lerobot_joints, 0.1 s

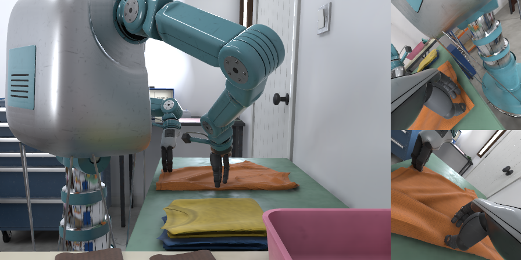R joints 0 74 -50 128 5 -36 55, 291 -271 800, 0 0 -100, 90 44 0, 32, tips 15 24 124, 21 70 125, 4 70 125. L joints 48 13 -78 87 79 -71 -71, 292 -36 796, 0 0 -100, 69 72 0, 22, tips 15 -29 124, 21 -66 125, 4 -66 125. Torso joints 347. Base. Camera -451 -872 1097, 72 68 -15, 69 -73 1
{"right_j1.pos": 0.2, "right_j2.pos": 73.8, "right_j3.pos": -49.7, "right_j4.pos": 128.1, "right_j5.pos": 4.6, "right_j6.pos": -35.6, "right_j7.pos": 54.6, "right_grip.pos": 33, "right_thumb_x.pos": 15.3, "right_thumb_y.pos": 23.5, "right_thumb_z.pos": 124.2, "right_index_x.pos": 21.2, "right_index_y.pos": 70.2, "right_index_z.pos": 125.2, "right_middle_x.pos": 4.1, "right_middle_y.pos": 70.5, "right_middle_z.pos": 125.3, "left_j1.pos": 48.3, "left_j2.pos": 13.3, "left_j3.pos": -78.4, "left_j4.pos": 86.7, "left_j5.pos": 79.4, "left_j6.pos": -71.0, "left_j7.pos": -70.7, "left_grip.pos": 23, "left_thumb_x.pos": 15.3, "left_thumb_y.pos": -28.6, "left_thumb_z.pos": 123.8, "left_index_x.pos": 21.0, "left_index_y.pos": -65.6, "left_index_z.pos": 125.1, "left_middle_x.pos": 4.3, "left_middle_y.pos": -66.1, "left_middle_z.pos": 125.0, "t1.pos": 347.4, "forward.pos": 0.0, "left.pos": 0.0, "turn_left.pos": 0.0}

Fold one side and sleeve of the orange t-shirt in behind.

{"right_j1.pos": 0.2, "right_j2.pos": 73.5, "right_j3.pos": -49.7, "right_j4.pos": 127.8, "right_j5.pos": 4.6, "right_j6.pos": -35.5, "right_j7.pos": 54.5, "right_grip.pos": 34, "right_thumb_x.pos": 15.3, "right_thumb_y.pos": 22.7, "right_thumb_z.pos": 123.7, "right_index_x.pos": 21.2, "right_index_y.pos": 70.5, "right_index_z.pos": 125.2, "right_middle_x.pos": 4.1, "right_middle_y.pos": 70.0, "right_middle_z.pos": 125.1, "left_j1.pos": 48.3, "left_j2.pos": 13.8, "left_j3.pos": -78.2, "left_j4.pos": 86.2, "left_j5.pos": 79.8, "left_j6.pos": -71.1, "left_j7.pos": -71.7, "left_grip.pos": 23, "left_thumb_x.pos": 14.6, "left_thumb_y.pos": -28.1, "left_thumb_z.pos": 123.6, "left_index_x.pos": 21.0, "left_index_y.pos": -65.6, "left_index_z.pos": 125.1, "left_middle_x.pos": 4.3, "left_middle_y.pos": -65.6, "left_middle_z.pos": 124.7, "t1.pos": 347.4, "forward.pos": 0.0, "left.pos": 0.0, "turn_left.pos": 0.0}
